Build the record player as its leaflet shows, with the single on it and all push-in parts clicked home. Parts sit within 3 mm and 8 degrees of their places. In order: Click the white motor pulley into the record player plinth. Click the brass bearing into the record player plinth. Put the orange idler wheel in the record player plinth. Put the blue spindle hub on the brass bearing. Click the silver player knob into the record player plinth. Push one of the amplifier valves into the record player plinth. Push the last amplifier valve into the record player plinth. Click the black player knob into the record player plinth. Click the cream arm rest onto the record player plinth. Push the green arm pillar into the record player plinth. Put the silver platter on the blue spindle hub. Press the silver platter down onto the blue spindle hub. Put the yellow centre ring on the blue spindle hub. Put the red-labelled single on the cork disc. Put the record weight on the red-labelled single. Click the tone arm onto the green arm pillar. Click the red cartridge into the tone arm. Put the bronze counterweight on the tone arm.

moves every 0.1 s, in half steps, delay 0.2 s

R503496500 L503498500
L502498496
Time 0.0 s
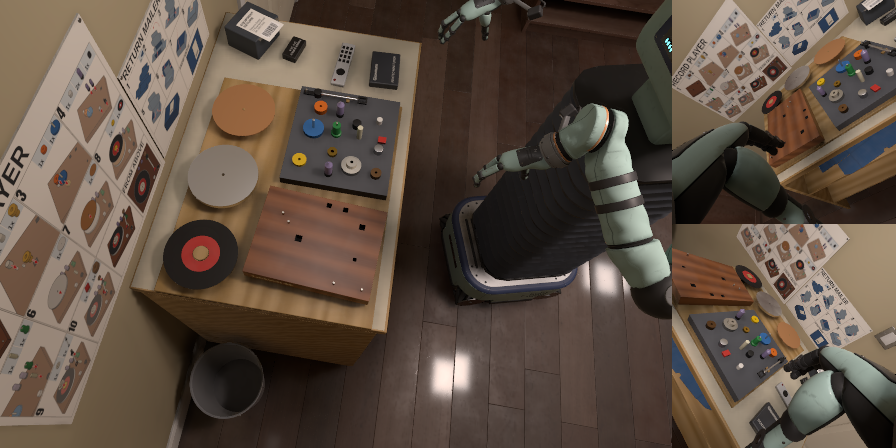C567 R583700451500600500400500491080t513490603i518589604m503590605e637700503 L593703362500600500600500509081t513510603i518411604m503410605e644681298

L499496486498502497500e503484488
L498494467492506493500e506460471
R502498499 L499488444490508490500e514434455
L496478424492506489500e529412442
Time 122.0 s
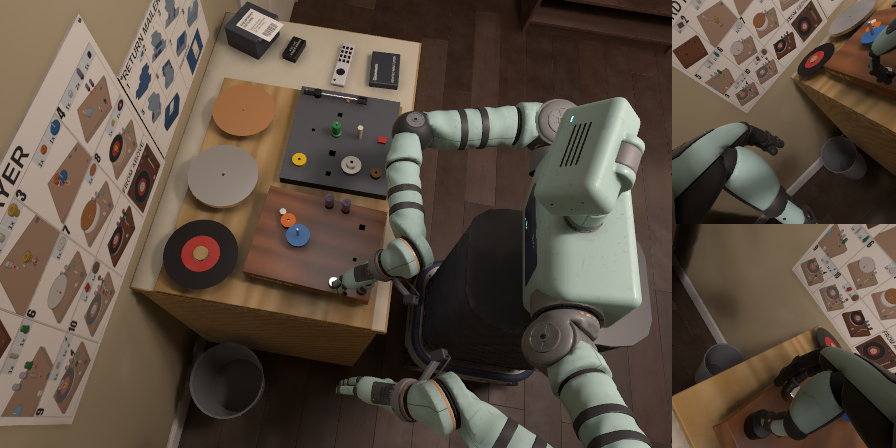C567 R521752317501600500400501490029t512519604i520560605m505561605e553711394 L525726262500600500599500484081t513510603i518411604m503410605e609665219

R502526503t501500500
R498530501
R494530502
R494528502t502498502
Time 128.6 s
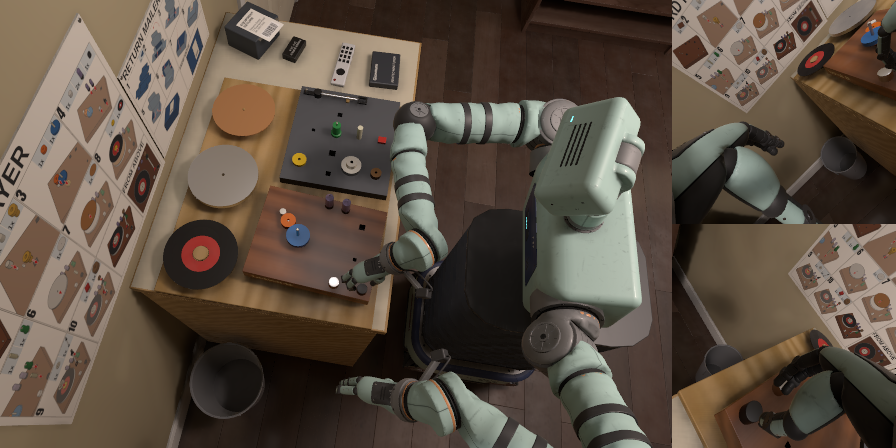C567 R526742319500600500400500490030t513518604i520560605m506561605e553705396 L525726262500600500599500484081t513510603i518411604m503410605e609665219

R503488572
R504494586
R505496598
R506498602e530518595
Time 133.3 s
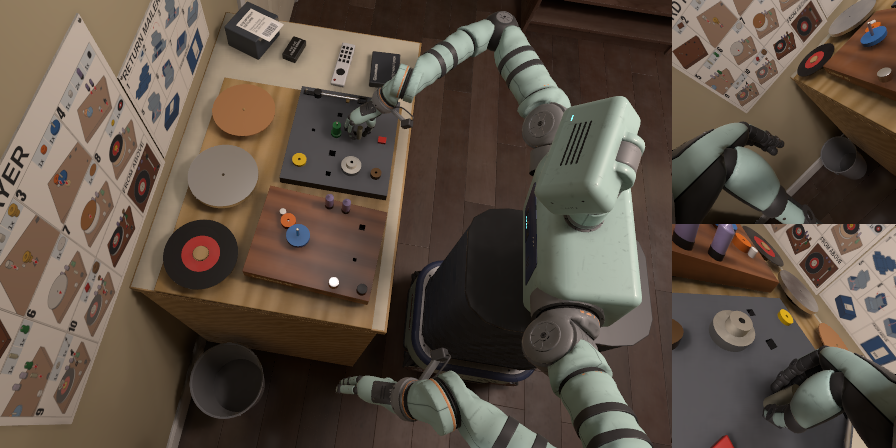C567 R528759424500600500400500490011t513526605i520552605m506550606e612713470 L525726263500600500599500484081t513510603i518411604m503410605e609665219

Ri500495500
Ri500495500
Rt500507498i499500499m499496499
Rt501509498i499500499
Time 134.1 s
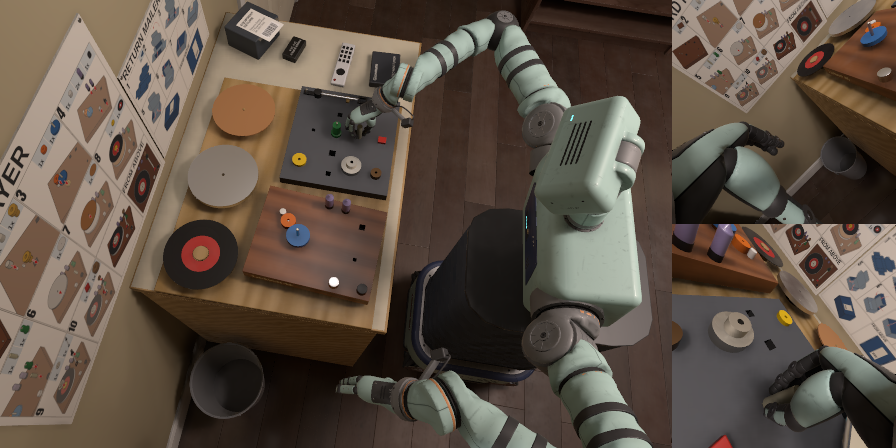C567 R528758425500600500400500490007t513528604i520548605m505548606e612713470 L525726263500600500599500484081t513510603i518411604m503410605e609665219

R502428499
R500422497
R501428487500502500500
R500442473500504500500
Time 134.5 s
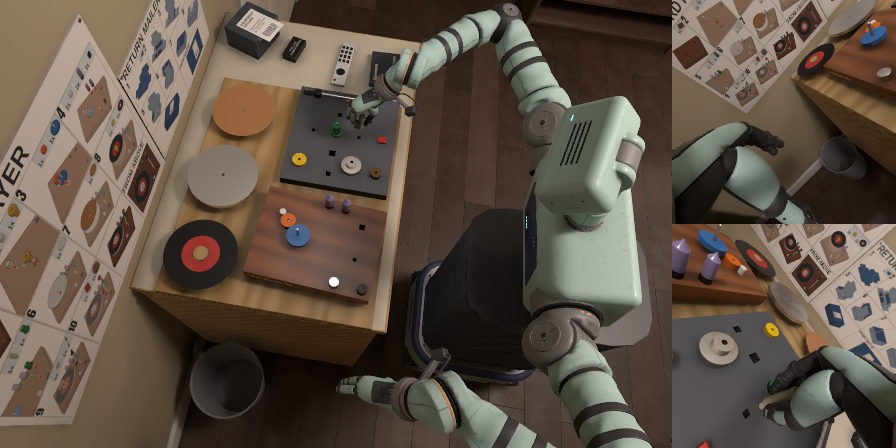C567 R528745424500600500400500490007t513527605i520547605m505547606e612707470 L525726263500600500599500484081t513510603i518411604m503410605e609665219

R498460454500508500500
R498480437500510500500t500507498m500496499
R496492421500514500500
R495496405498516501500t500508498i499497499
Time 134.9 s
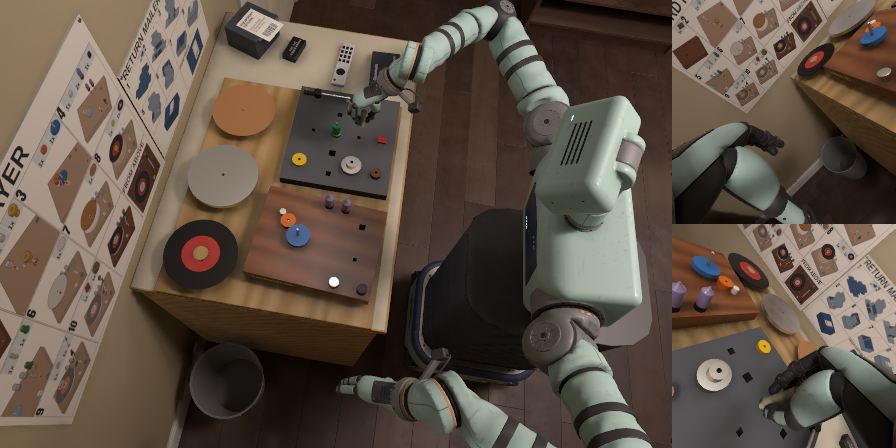C567 R527734417500600500400500495007t513527605i520547605m505547606e606703468 L525726263500600500599500484081t513510603i518411604m503410605e609665219

R495496395498518501500m500495498
R495496392500518500500
R496496389500518500500
R497498391498518501500e409482413
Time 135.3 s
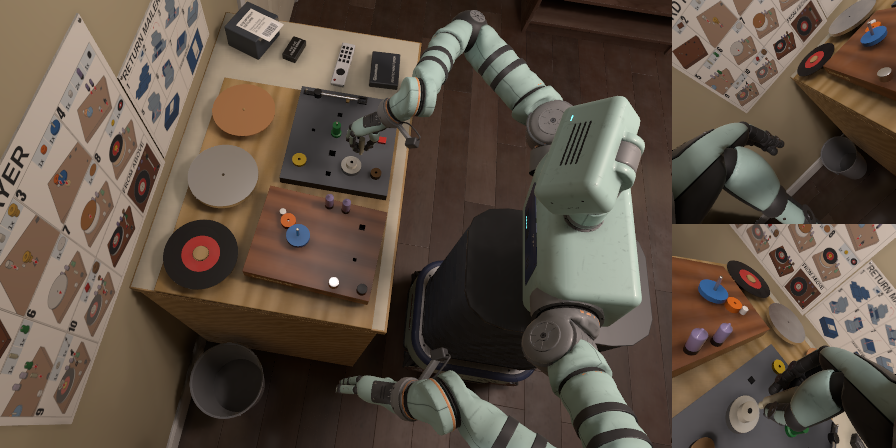C567 R526734396500600500400500507007t513528605i520547605m505548606e589704460 L525726263500600499599500484081t513510603i518411604m503410605e609665219

R496496394498520501500e418478409
R496496394498520501500
R496496394498518501500
R496496394498518501500
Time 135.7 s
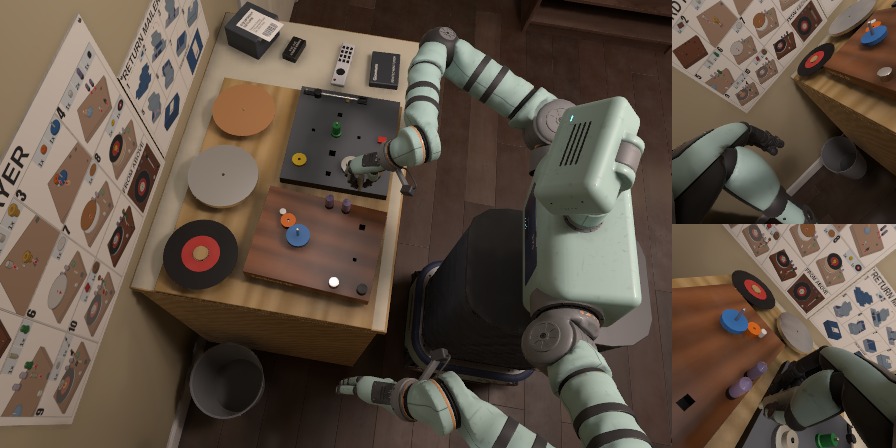C567 R525734371500600500402500522007t513528605i520547605m506548606e569699441 L525726263500600500599500484081t513510603i518411604m503410605e609665219

R497498401498518501500
R496498414498514501500e473484403
R498506430497512500500e481500420
R499522444497510500500e485512436
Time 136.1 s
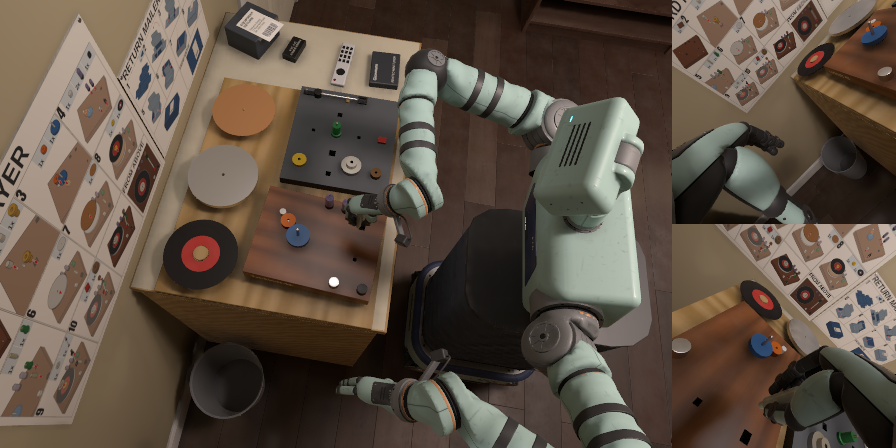C567 R523734348500600501406500535007t513528605i520547605m506548606e558690417 L525726262500600500599500484081t513510603i518411604m503410605e609665219

R500538463498506501500e488524454
R501554482e491540477
R504556495e492546493
R504550502e493544498
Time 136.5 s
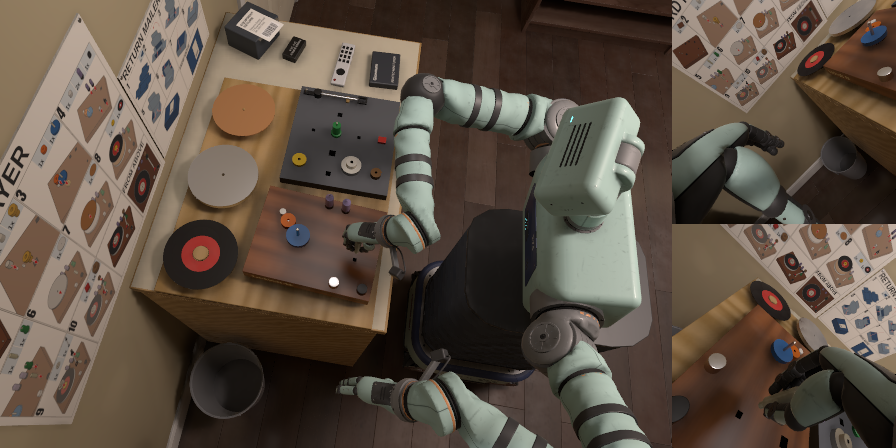C567 R523741337500600500409500541007t513528605i520547605m506548606e555691402 L525726262500600500599500484081t513510603i518411604m503410605e609665219

R502532503
R501512502500502500500
hold
hold
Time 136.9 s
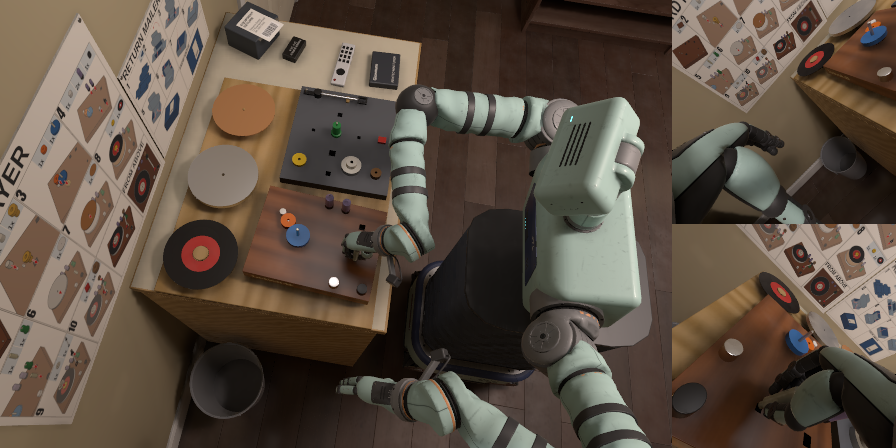C567 R523751337500600500409500541007t513528605i520547605m506548606e553699402 L525726263500600500599500484081t513510603i518411604m503410605e609665219

hold
R502498503500498497500
R504500505502500493500
hold
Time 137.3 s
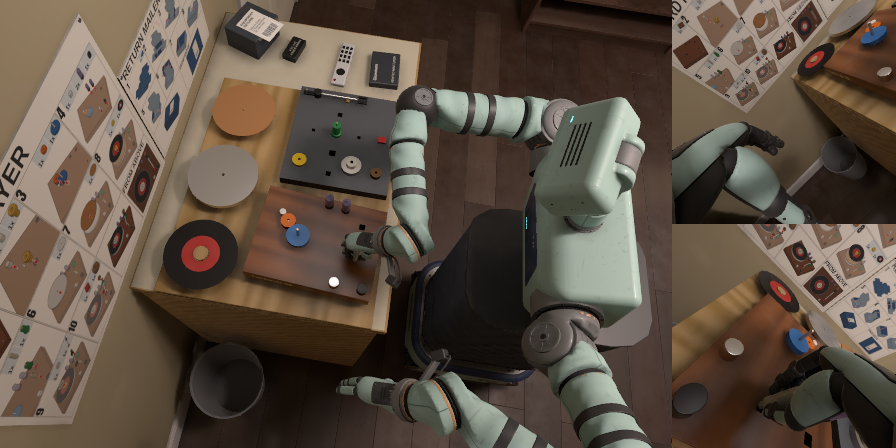C567 R523751337501600500409500541007t513528605i520547605m506548606e553698401 L525726262500600500599500484081t513510603i518411604m503410605e609665219

hold
R503502500
R503508500
R501506502
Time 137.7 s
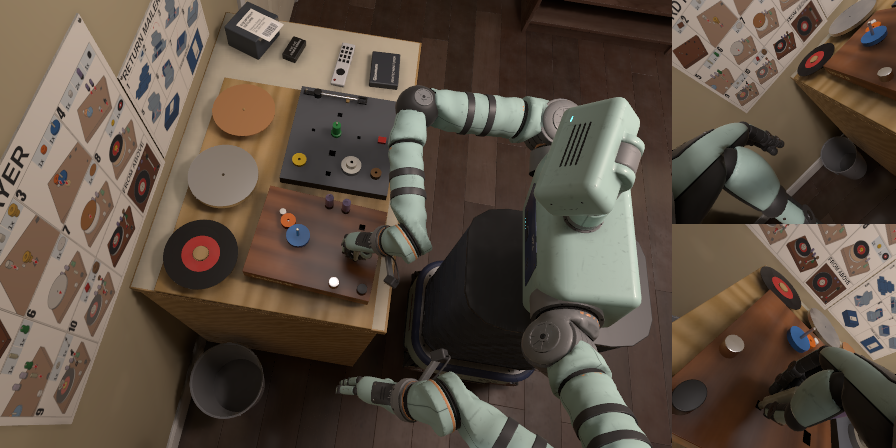C567 R523751337503600501409502541007t513528605i520547605m506548606e553698401 L525726262500600500599500484081t513510603i518411604m503410605e609665219

hold
hold
R503494500
R503490500
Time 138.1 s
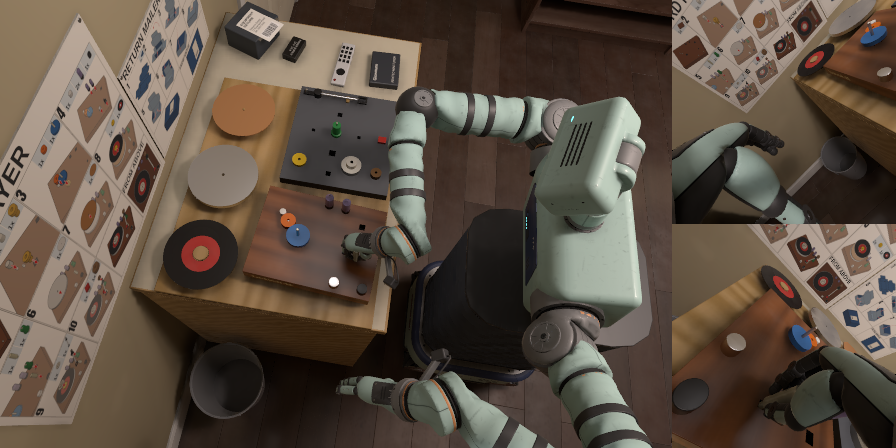C567 R523752337503600501409502541007t513528605i520547605m506547606e553699401 L525726263500600500599500484081t513510603i518411604m503410605e609665219

R502490503
hold
hold
R503496500
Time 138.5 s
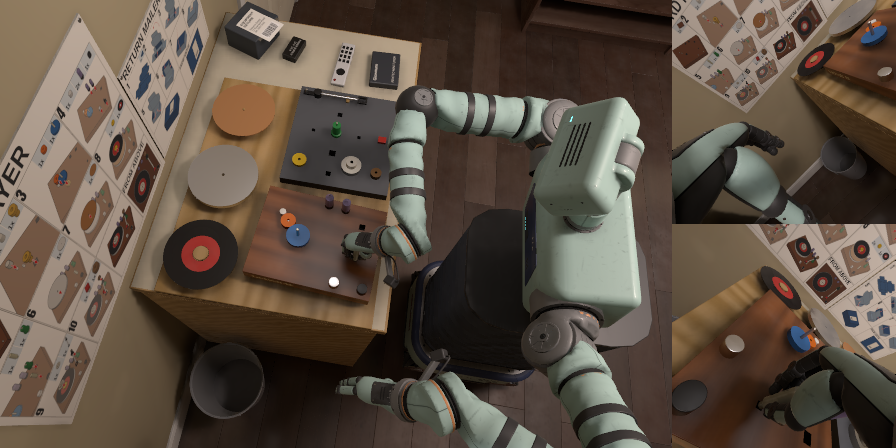C567 R523751337503600501409502541007t513528605i520547605m506547606e553698401 L525726262500600500599500484081t513510603i518411604m503410605e609665219

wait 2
R501500502
R501504504
R501506504
R501506502
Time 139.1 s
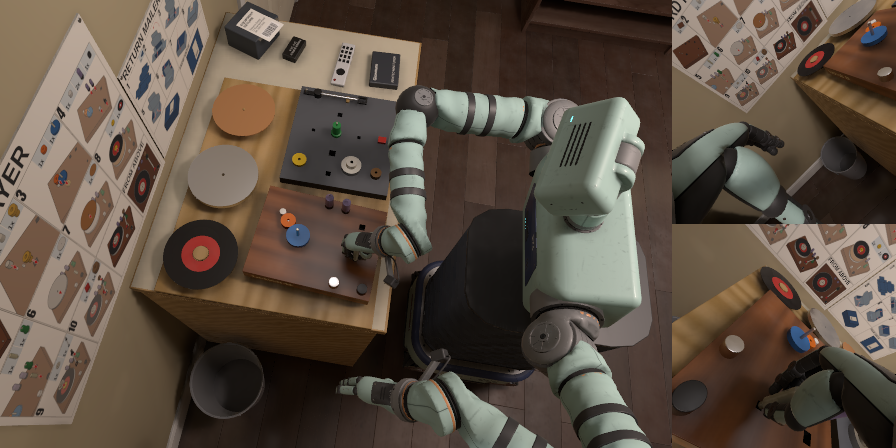C567 R523751337503600501409502541007t513528605i520547605m506547606e553698401 L525726262500600500599500484081t513510603i518411604m503410605e609665219

hold
hold
hold
R504504502
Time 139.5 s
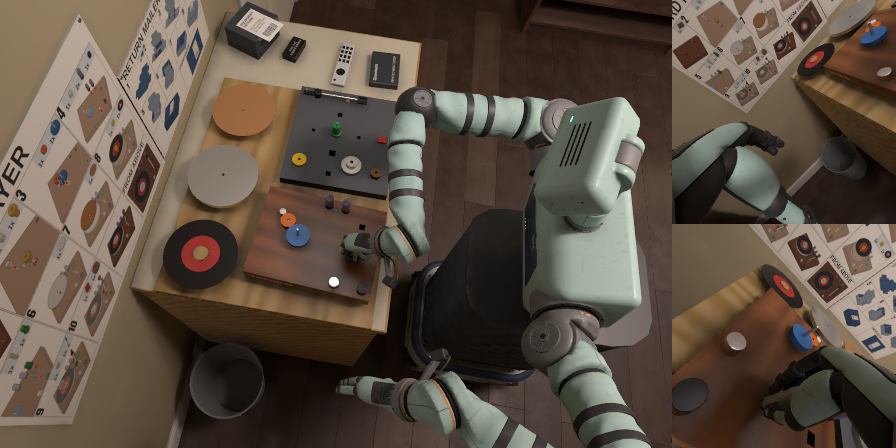C567 R523753337503600501409503541007t513528605i520547605m506547606e553700401 L525726263500600500599500484081t513510603i518411604m503410605e609665219

R504510502
R501506502
R501500502
hold
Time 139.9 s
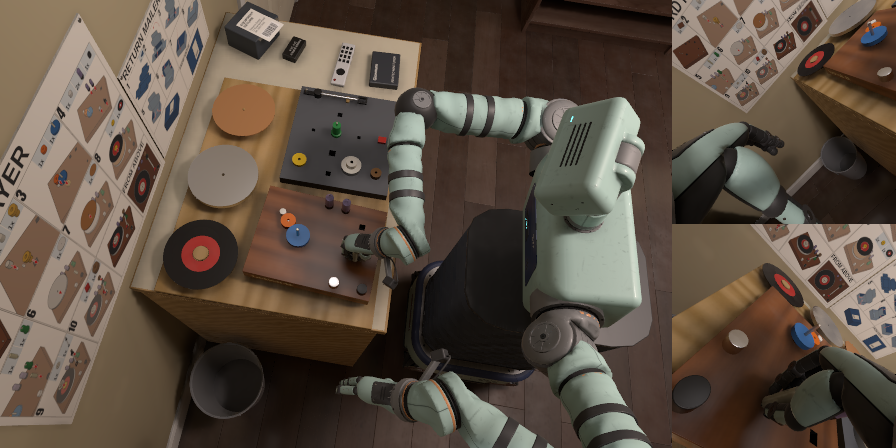C567 R523755337503600501409503541007t513528605i520547605m506547606e553701401 L525726263500600500599500484081t513510603i518411604m503410605e609665219

hold
Rt500506498i499498499m500497498
Rt500502500i500499500m500499500
Rt500499500i500501500m500501500
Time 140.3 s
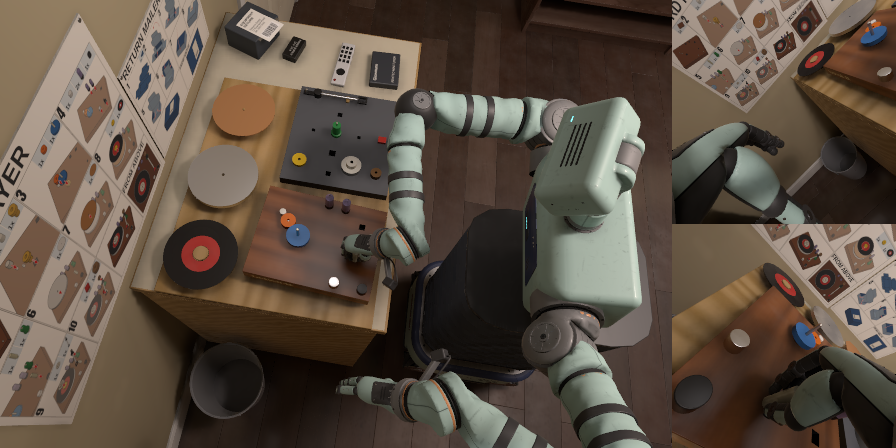C567 R523755337503600501409502541007t513528605i520547605m506547606e553701401 L525726263500600500599500484081t513510603i518411604m503410605e609665219

R502498503t500499500i500501500m500501500
Rt500498500i500502500m500502500
Rt500498500i500503500m500503500
Rt500495500i500506500m500507500
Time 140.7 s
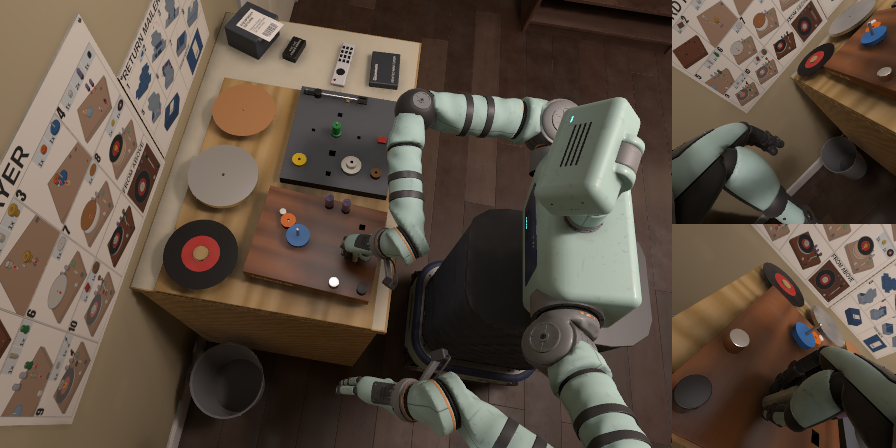C567 R523755337503600501409502541010t513525605i520549605m506548606e553701401 L525726263500600500599500484081t513510603i518411604m503410605e609665219

Rt500495499i500507500m500509499
Rt500498499
Rm500504500
Rm500501500
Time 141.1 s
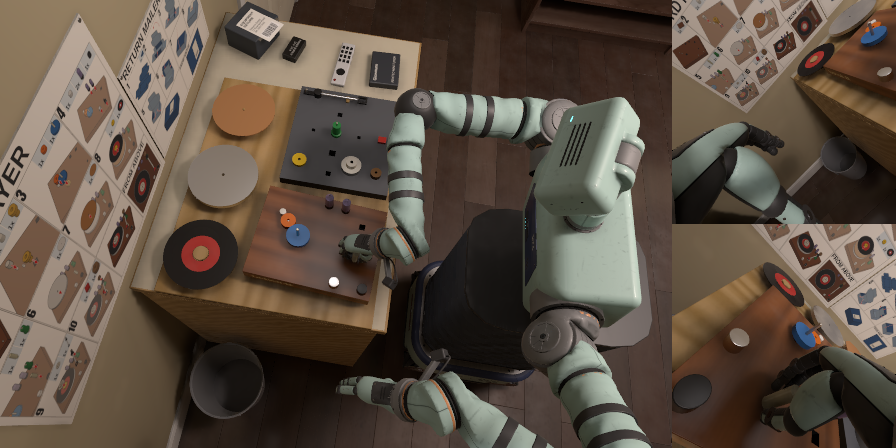C567 R523755338503600501409502541021t513521605i520555605m506555605e553701401 L525726263500600500599500484081t513510603i518411604m503410605e609665219

hold
R503494500
R503478500
R501458502
R502450503e502478503
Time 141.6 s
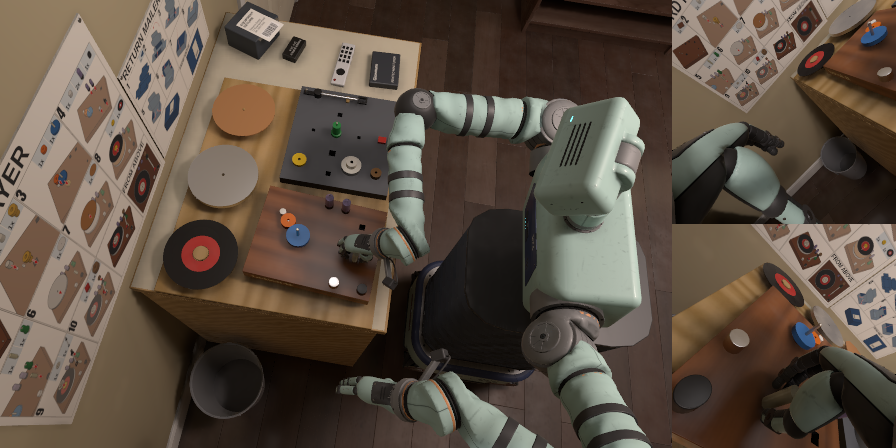C567 R523754337503600501409503541023t513521604i520557605m506557605e553701401 L525726263500600500599500484081t513510603i518411604m503410605e609665219

R502454503
R492466506500500503500
R483482510498500504500
R484498509498500504500
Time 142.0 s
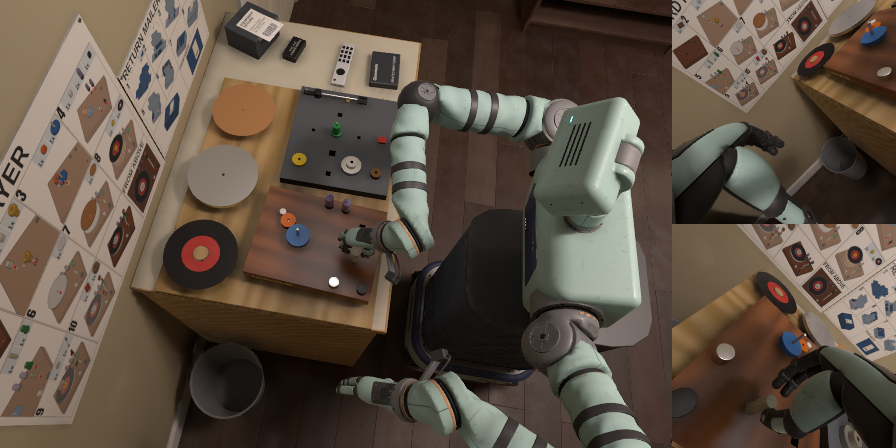C567 R522745338503600501409502541023t513521604i520557605m506557605e554695401 L525726263500600500599500484081t513510603i518411604m503410605e609665219

R489508508498500504500
R495514504
R501516502
R502524503t499500501
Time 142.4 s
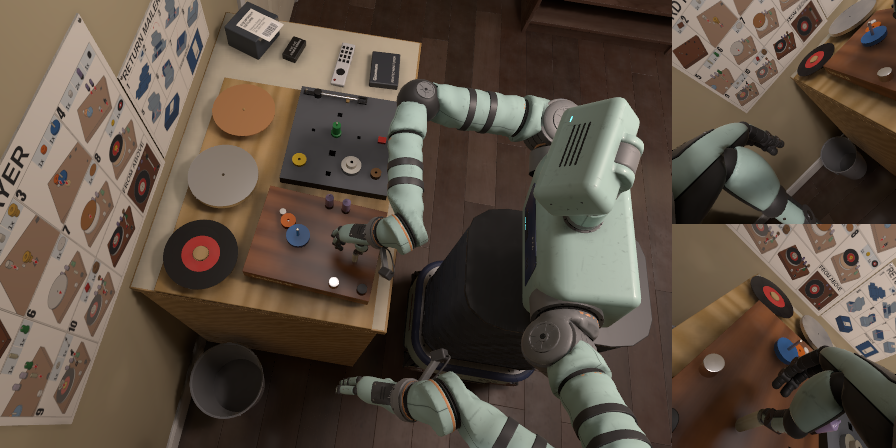C567 R519745339500600500409500541023t513521604i520557605m506557605e554696403 L525726263500600500599500484081t513510603i518411604m503410605e609665219

R500530503
R500530503t498498502
Rt498497502
Rt498496502
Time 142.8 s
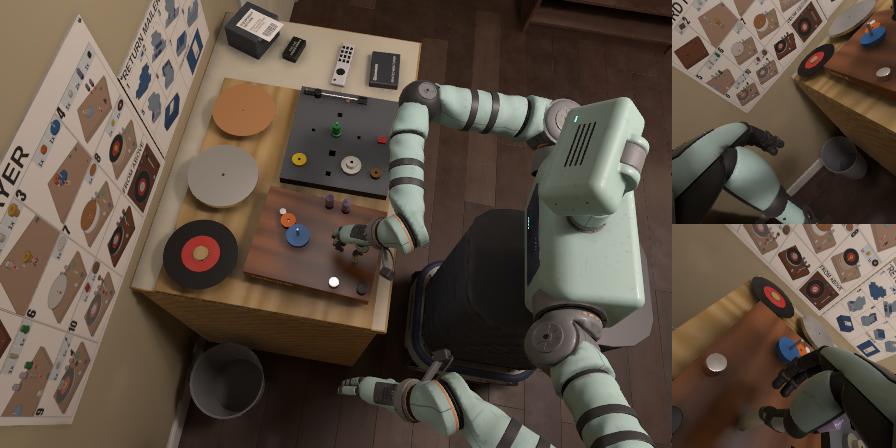C567 R519745339500600499409501541020t514524603i520557605m506557605e554697403 L526726262500600500599500484081t513510603i518411604m503410605e608665219

R498526504t498495502
R499512506t498495502
R501498504t498495502
R506492501t498496501
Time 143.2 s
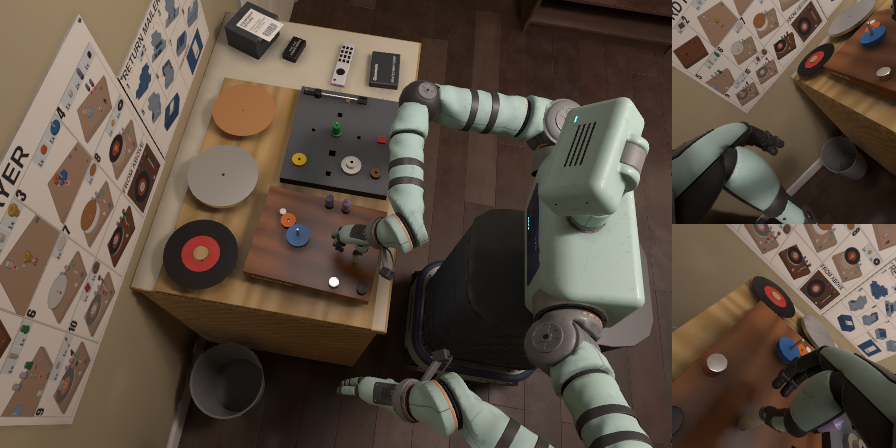C567 R519745339501600498409502541021t513523604i520557605m506557605e554698403 L526726262500600500599500484081t513510603i518411604m503410605e608665218

R515488497
R525492494
R527500493t501501499
R516512495t501502499e498516494
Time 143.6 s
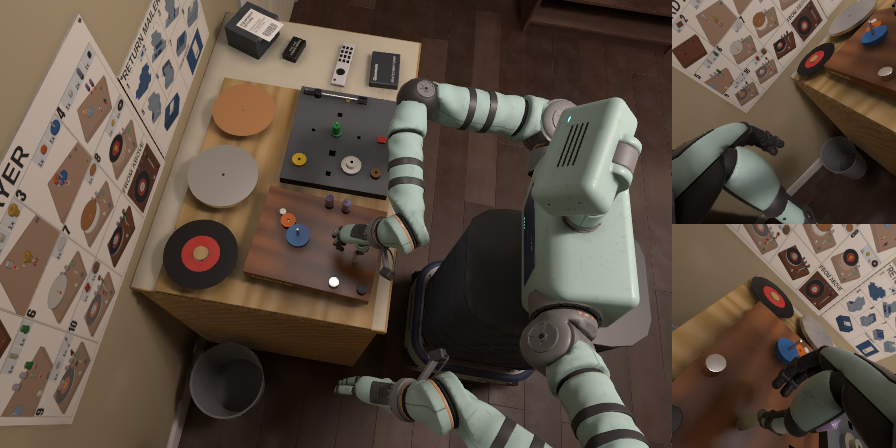C567 R520744338501600499409501541025t511519605i520557605m506557605e554695403 L525726263500600500599500484081t513510603i518411604m503410605e609665219

R506522498
R503516500
hold
hold
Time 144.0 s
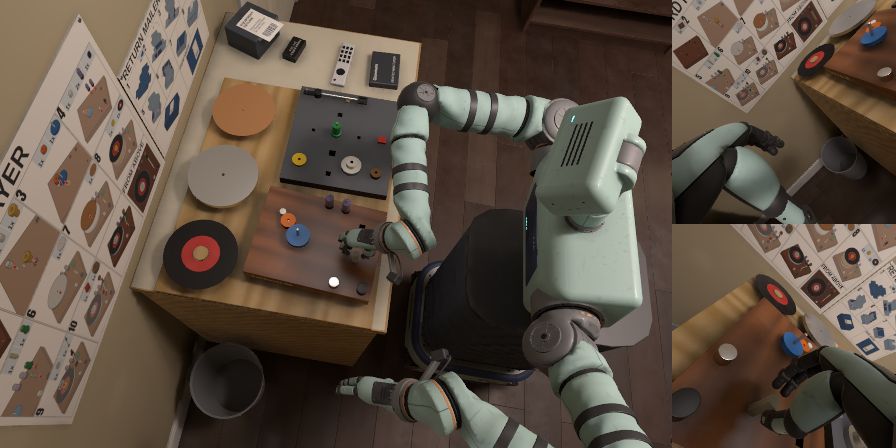C567 R523748337500600500409500541023t512521604i520557605m506557605e554696402 L525726263500600500599500484081t513510603i518411604m503410605e609665219

hold
Rt500504500i500496500m500495500
R501498502
Rt500504500i500495500m500495500
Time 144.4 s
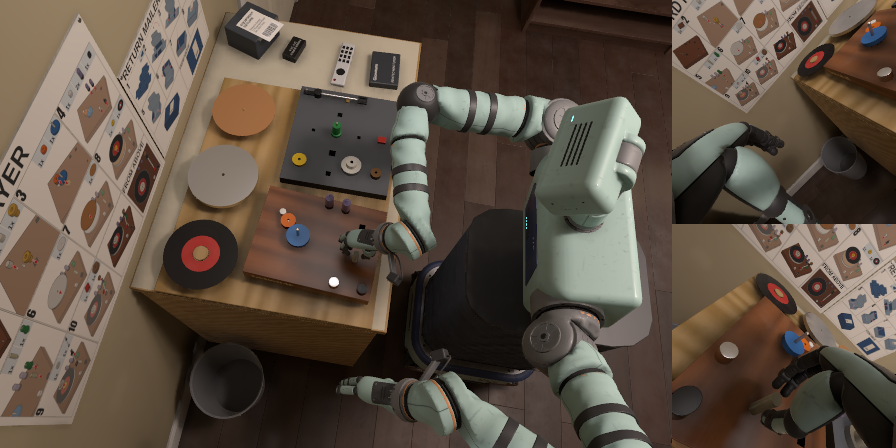C567 R523748337500600500409500541023t512521604i520557605m506557605e554697402 L525726263500600500599500484081t513510603i518411604m503410605e609665219

Rt500504500i500495500m500495500
Rt500504500i500495500m500495500
Rt500504500i500495500m500495500
Rt500499500i500495500m500495500
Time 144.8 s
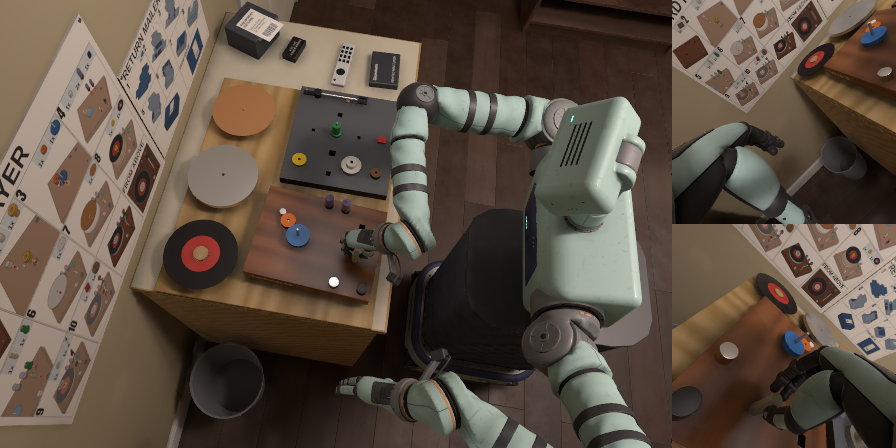C567 R523748337500600500409500541012t512526604i520551605m506551605e554697402 L525726263500600500599500484081t513510603i518411604m503410605e609665219

Ri499500500m500495500
Rt501505499i499498499m500499499
Rt501507499
R503496500
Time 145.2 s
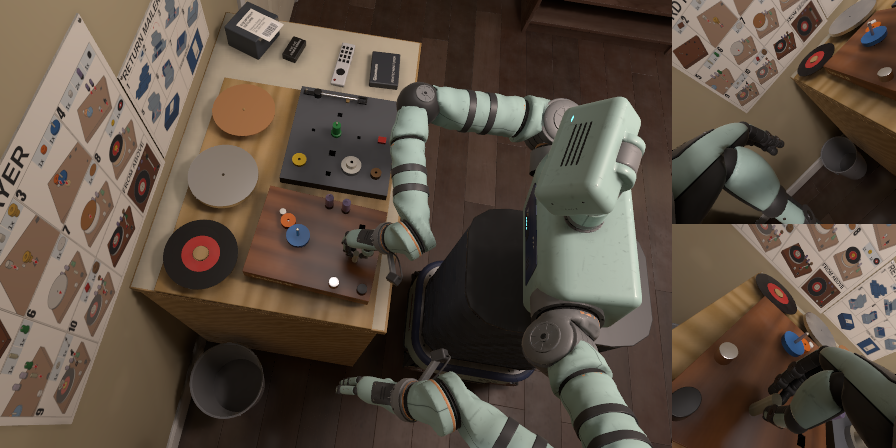C567 R523748337500600500409500541009t512525605i520548606m506547606e554697402 L525726263500600500599500484081t513510603i518411604m503410605e609665219

R503492500
R501490502t500504498m499498499
Rt500504499
hold
hold
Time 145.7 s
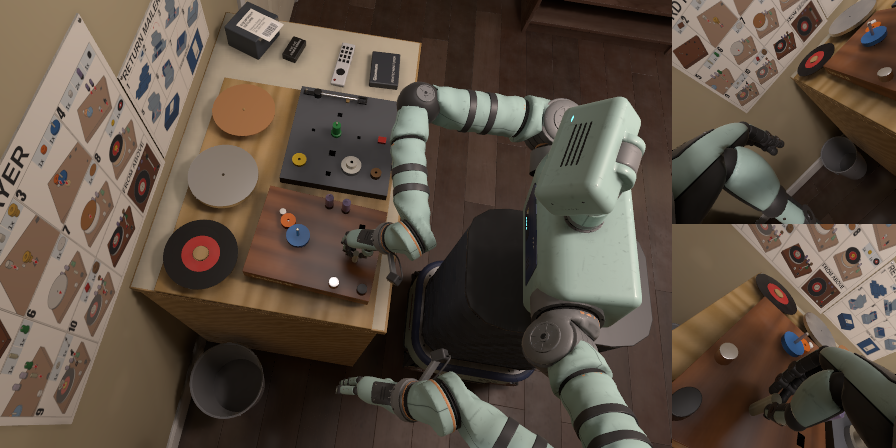C567 R523747337500600500409500541008t513527605i520548605m506548605e554696402 L525726263500600500599500484081t513510603i518411604m503410605e609665219

Rt500503499i500499500m500499500
Rt500500499i500501500m501500500
Rt500499500m500501500
Rt500498500i500502500m500502500
Rt500498500i500503500m500503500
Rt500497500i500503500m500504500
Rt500492500i500510500m500510500
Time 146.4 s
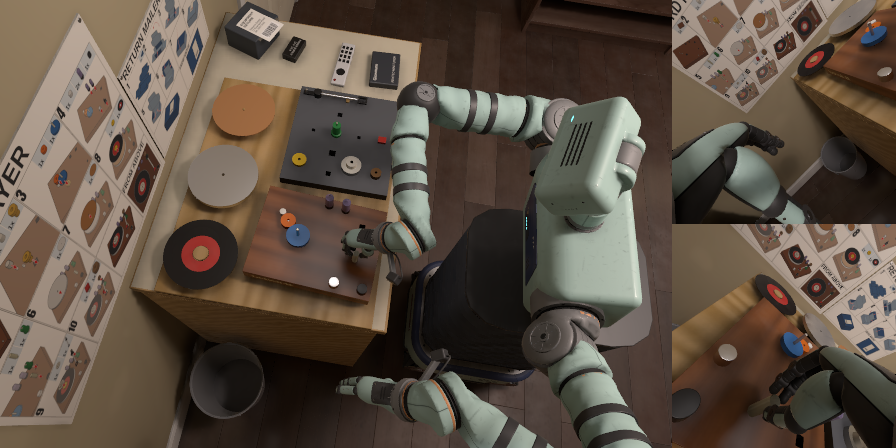C567 R523747337500600500409500541012t512525605i520549605m505549605e554696402 L525726263500600500599500484081t513510603i518411604m503410605e609665219

Ri500510500m500510500
Rt501495500m500508500
hold
hold
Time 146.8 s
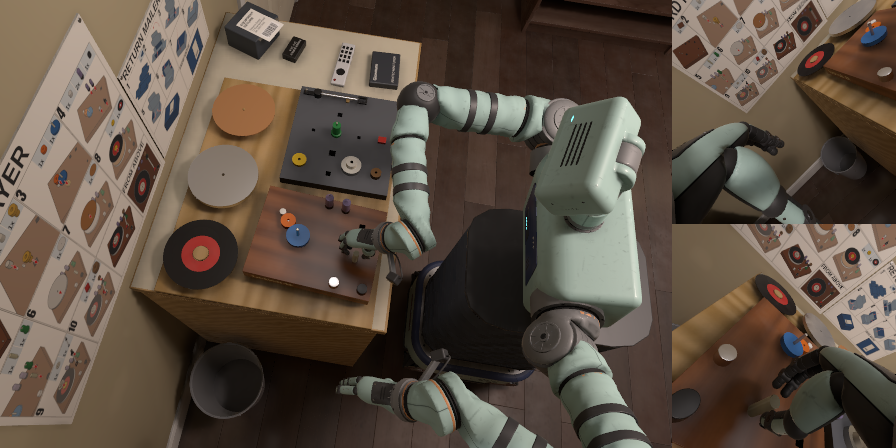C567 R523747337500600500409500541028t512518605i520559605m505558605e554696402 L525726263500600500599500484081t513510603i518411604m503410605e609665219

hold
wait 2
R504490502
R504476502
R502464509500498500500
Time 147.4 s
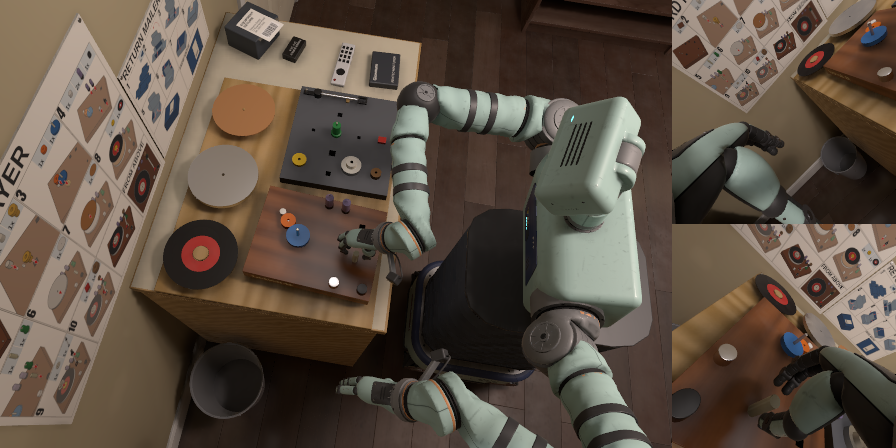C567 R523747337500600500409500541031t513517605i520561605m505561605e554696402 L525726263500600500599500484081t513510603i518411604m503410605e609665219

R500458520
R499466536500498500500
R498482551500496500500
R496492570500494500500e511522569
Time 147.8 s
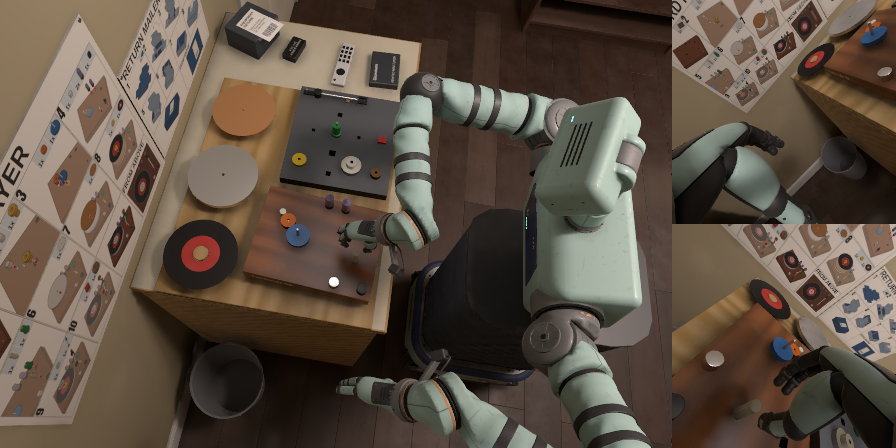C567 R522740340500600500408500540031t513517605i520561605m505561605e555692404 L525726262500600500599500484081t513510603i518411604m503410605e609665219

R492496588500492500500e518532586
R491498599500492500500e527532591
R493496602500492500500e536532593
R493496602500492500500e543534590
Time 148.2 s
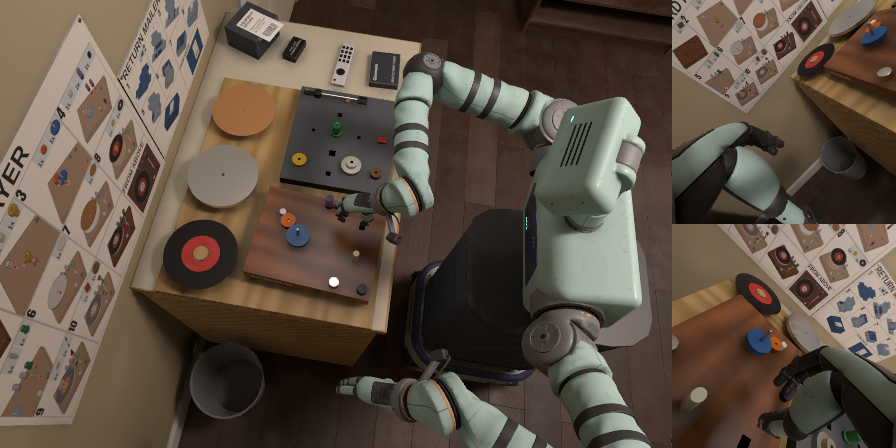C567 R520739356500600499406500535031t513517605i520561605m505561605e558694419 L525726263500600500599500484081t513510603i518411604m503410605e609665219

R493498602502492499500
R493498602502492499500
R491498603501492502500
R491498603501492502500
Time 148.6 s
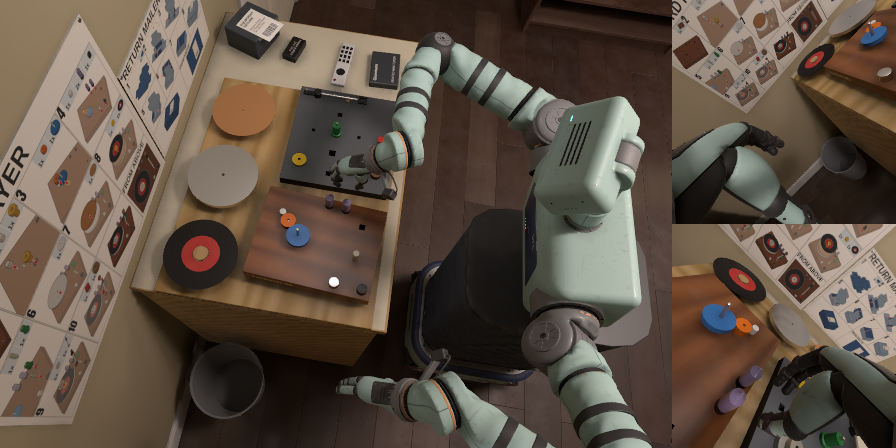C567 R518739379501600499404501529031t513517605i520561605m505561605e567701440 L525726263500600500599500484081t513510603i518411604m503410605e609665219

R490498602500492500500
R490496602500492500500
R493496602500492500500
R493498592500492500500
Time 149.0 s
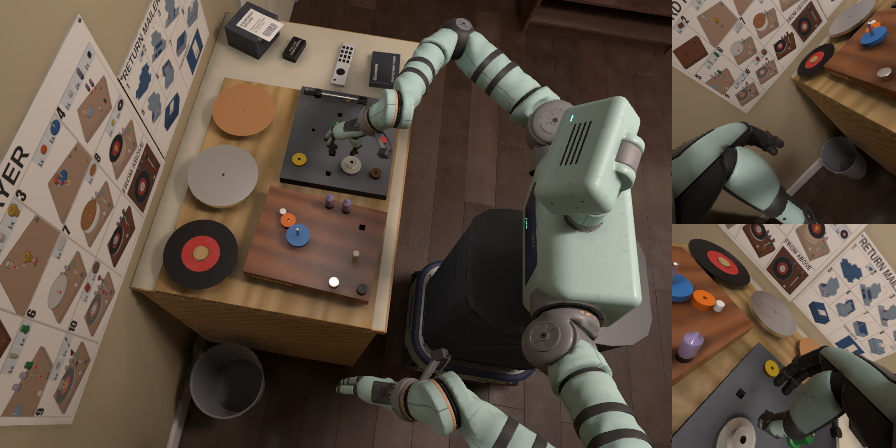C567 R515739402500600499403500523031t513517605i520561605m505561605e581705455 L525726263500600500599500484081t513510603i518411604m503410605e609665219

R494500579503494500500
R495510564503496500500
R497526550500496500500
R498534534
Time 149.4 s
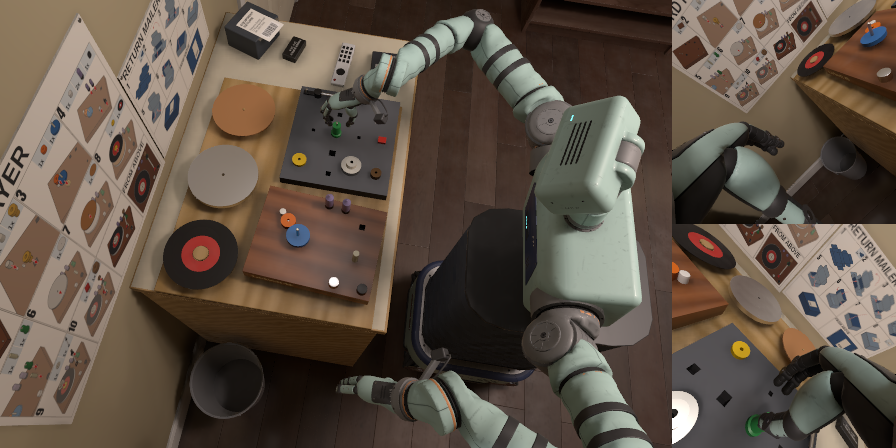C567 R513739421500600500402500518031t513517605i520561605m505561605e594706463 L525726263500600500599500484081t513510603i518411604m503410605e609665219

R500536517
R504528505
R503512500
hold
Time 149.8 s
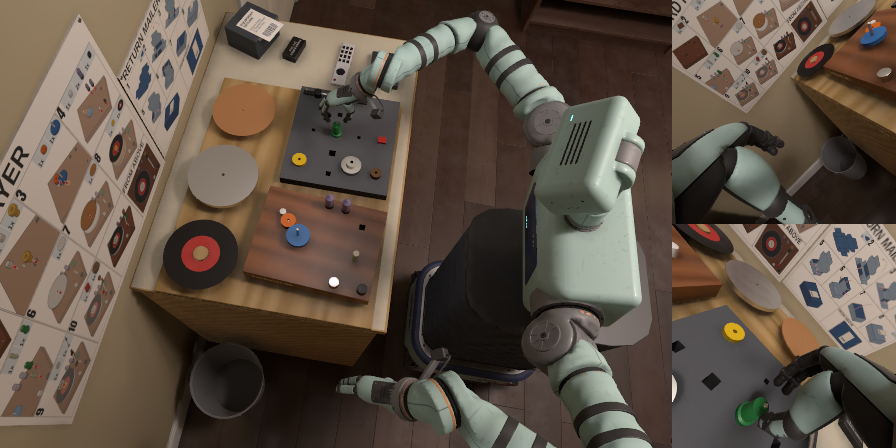C567 R513747427500600499401501517031t513517605i520561605m505561605e598709465 L525726263500600500599500484081t513510603i518411604m503410605e609665219

hold
R502496499500498500500
hold
R502504499
R502518499501500502500
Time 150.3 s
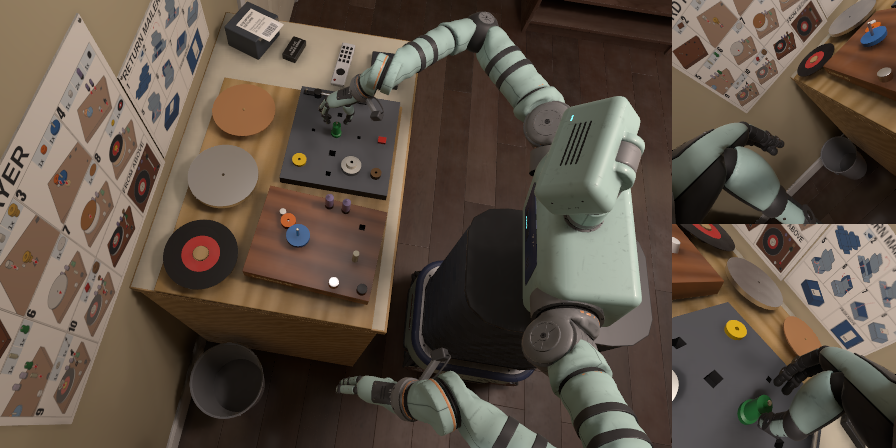C567 R513748427500600500401500516031t513517605i520561605m505561605e598710465 L525726263500600500599500484081t513510603i518411604m503410605e609665219

R502528499
R503532500
R503530500
R503526498
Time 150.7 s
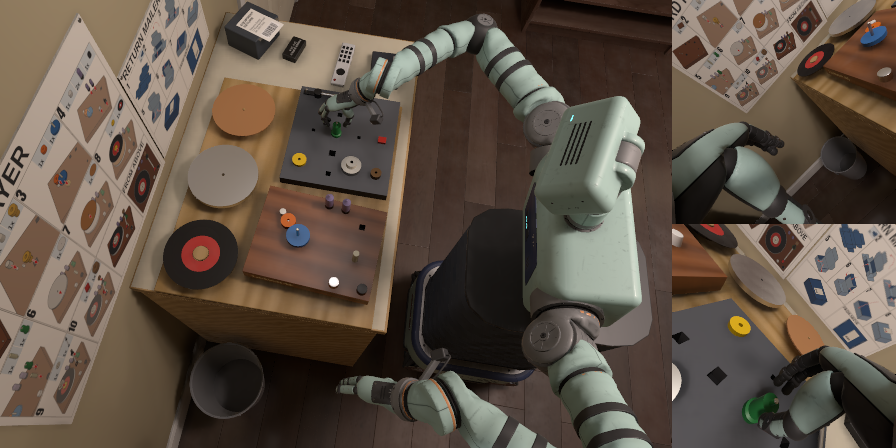C567 R513752427500600500401500516031t513517605i520561605m505561605e598712465 L525726263500600500599500484081t513510603i518411604m503410605e609665219

R502516499
hold
R503498500
hold
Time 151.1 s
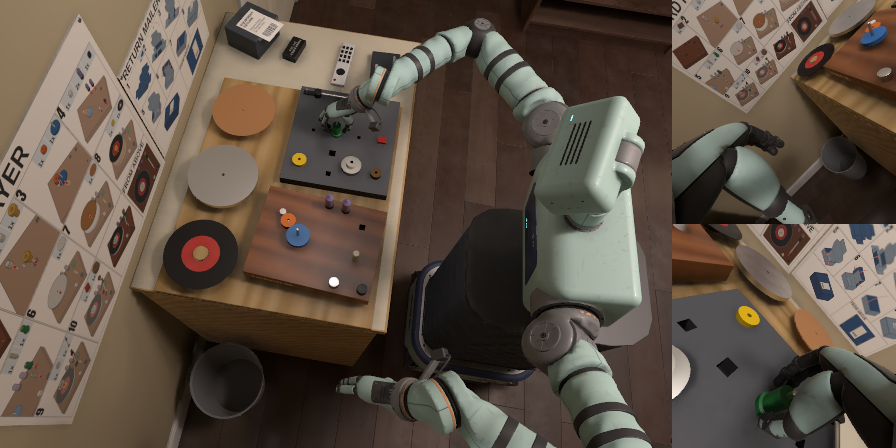C567 R513758427500600500401500516031t513517605i520561605m505561605e598715465 L525726263500600500599500484081t513510603i518411604m503410605e609665219

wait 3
R502496499
hold
R502498499
R502498499
hold
Rt500504500i500497500m500497500
Rt500507500i500495500m500495500
